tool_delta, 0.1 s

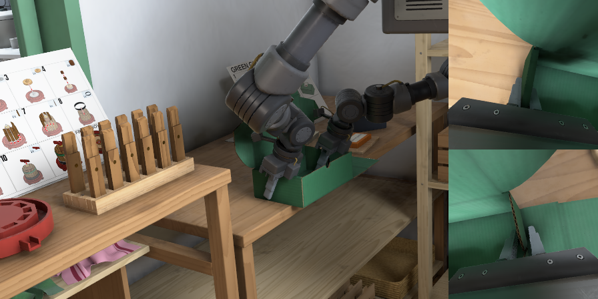R 222 583 1695, -35 89 28, 63 0 78, 23. L 63 578 1520, -34 89 29, 67 1 74, 9. Base. Camera 1331, -3 28 96, 100 10 0

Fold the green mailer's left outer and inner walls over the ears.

R502499493499500500500 L497498508500502501491 B500500500
